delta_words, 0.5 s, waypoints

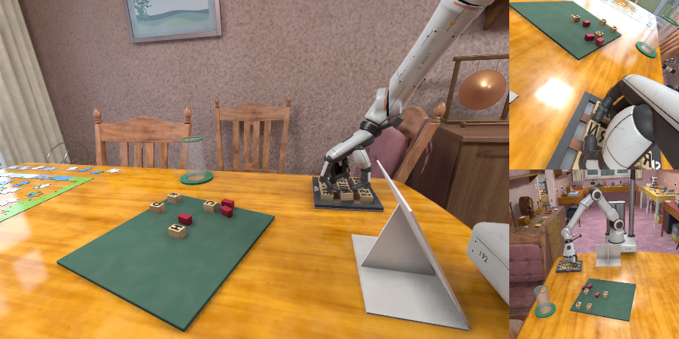R 267 343 689, 6 97 -22, -98 10 19, 16, tips 25 39 155, 25 90 157, 9 63 90, -15 60 80, -31 60 73. Base. Camera 376, -1 35 94, 100 4 0

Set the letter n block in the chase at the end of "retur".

R right 2 down 8 away 2 tipaway 1 tipleft 4 close 16t501517493i503484493m500500500r500500500l501500500 B501500500
